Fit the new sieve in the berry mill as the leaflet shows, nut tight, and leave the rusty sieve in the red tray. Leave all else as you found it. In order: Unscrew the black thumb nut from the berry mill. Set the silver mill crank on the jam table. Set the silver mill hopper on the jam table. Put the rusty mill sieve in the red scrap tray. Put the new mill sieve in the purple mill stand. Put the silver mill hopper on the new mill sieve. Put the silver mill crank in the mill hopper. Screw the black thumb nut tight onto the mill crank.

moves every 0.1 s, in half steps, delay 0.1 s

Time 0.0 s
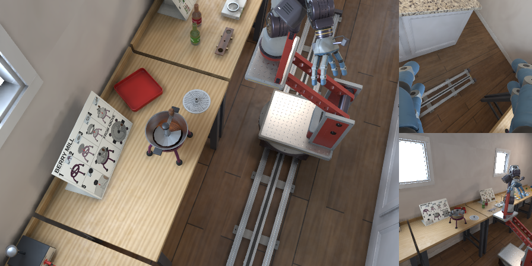C565 R617793443520564426427459445126t518426647i518574647m482574647r482426647e589747583

hold
R502496500
R502484498e510486500
R505470497e522470501
R507454497e532458503
R507446497e534456504
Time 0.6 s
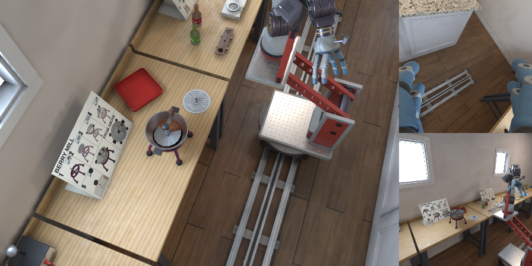C565 R618790442520564426427459445126t518426647i518574647m482574647r482426647e591744583

R515444495e533456497
R525452491e533456491
R531456489e531456489
R536458487e534456487
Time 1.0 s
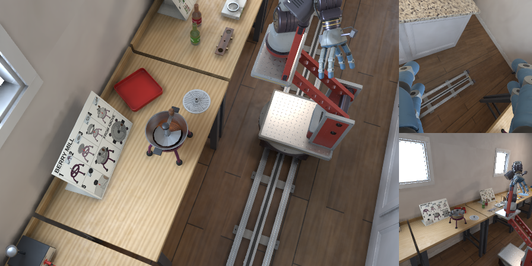C565 R621779441520564426427459445126t518426647i518574647m482574647r482426647e597735582

R536458487e536454487
R538456488e538454488
R542454487e540454486
R544454485e542454485
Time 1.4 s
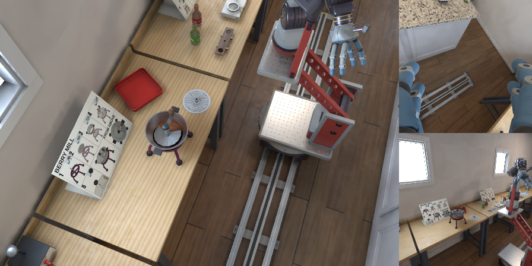C565 R628770439520564426427459445126t518426647i518574647m482574647r482426647e604726580

R542460485e546454486
R531470489e549456491
R518484494e532474495
hold
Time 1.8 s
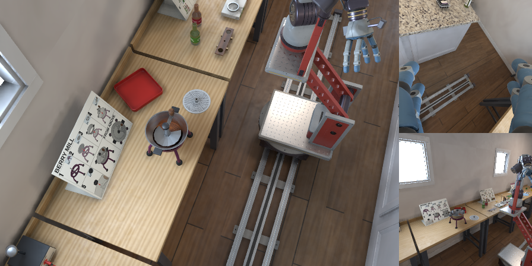C565 R636762436520564426427459445126t518426647i518574647m482574647r482426647e613717577

hold
hold
hold
hold
